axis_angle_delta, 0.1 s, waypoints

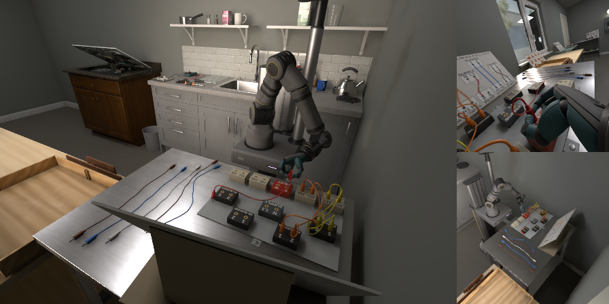R 374 226 175, 85 24 -47, 27 -96 0, 1, tips 15 28 90, 15 47 92, 5 38 52. Base. Camera 1022 332 621, -77 -40 -49, -47 88 1

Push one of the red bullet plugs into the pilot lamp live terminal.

position: 0.0 -0.1 -1.0; rotation: 0.34 0.82 0.46 0.3; gripper: 0.0; thumb: 0.0 0.6 -0.2; index: 0.2 -0.6 -0.4; middle: 0.0 0.0 0.1
base: 0.1 0.1 0.0
